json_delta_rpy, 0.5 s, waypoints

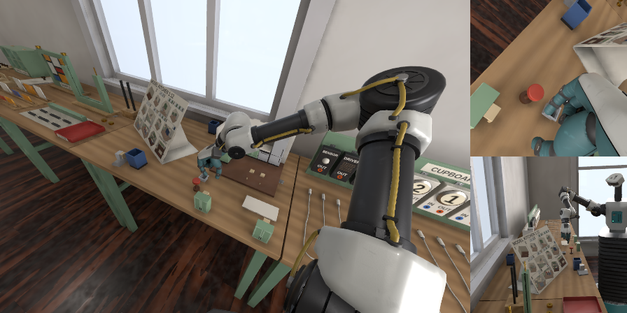R 469 -337 91, -13 -8 -99, 91 39 -16, 20, tips 16 22 124, 15 71 125, 7 43 74, -10 40 66, -22 39 59. Base. Head -45 30. Camera 144 -69 504, 51 -61 -60, -70 -71 13

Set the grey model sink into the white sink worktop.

{"arm": {"position": {"x": 1.8, "y": 0.2, "z": -0.6}, "rotation": {"roll": -0.4, "pitch": -0.6, "yaw": 0.1}, "grip": 0.20, "thumb": {"thumb_x": 0.1, "thumb_y": 0.1, "thumb_z": 0.0}, "index": {"index_x": -0.1, "index_y": -1.4, "index_z": -0.1}, "middle": {"middle_x": -0.8, "middle_y": 0.2, "middle_z": -0.7}, "ring": {"ring_x": 0.0, "ring_y": 0.0, "ring_z": 0.2}, "little": {"little_x": 0.2, "little_y": 0.0, "little_z": 0.0}}, "base": {"forward": 96.6, "left": 46.8, "turn_left": -6.6}, "head": {"pan": 0.9, "tilt": 0.2}}
